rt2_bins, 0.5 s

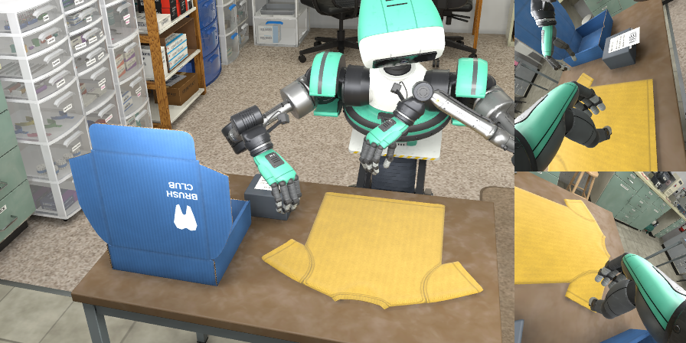R 609 -214 132, -1 1 -100, 54 84 0, 30, tips 15 25 124, 21 69 126, 4 69 125, -12 70 122, -28 72 109. L 407 -13 149, 0 1 -100, -54 84 1, 30, tips 15 -24 124, 21 -69 125, 4 -70 125, -12 -70 122, -28 -72 109. Base. Camera 1815 121 926, -83 -28 -49, -29 96 -5

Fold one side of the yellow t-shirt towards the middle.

0 147 130 109 130 126 191 176 128 128 128 128 128 128 128 128 128 128 128 128 128 128 128 108 77 103 129 128 64 174 128 128 128 128 128 128 128 128 128 128 128 128 128 128 128 128 128 128
